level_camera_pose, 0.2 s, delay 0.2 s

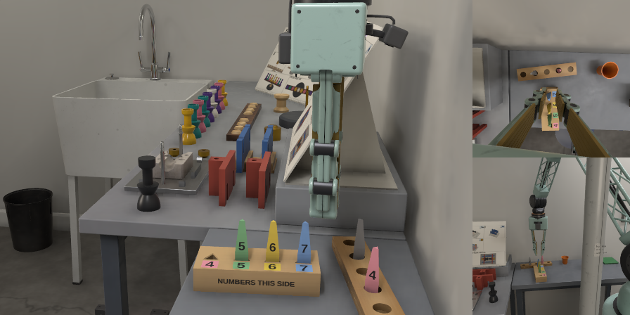R 117 241 657, 2 100 0, -24 0 -97, 26. Camera 375, 0 28 96, 100 -1 0
R529560414502600500476500403026

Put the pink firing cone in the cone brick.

R543562407503600500445501417026
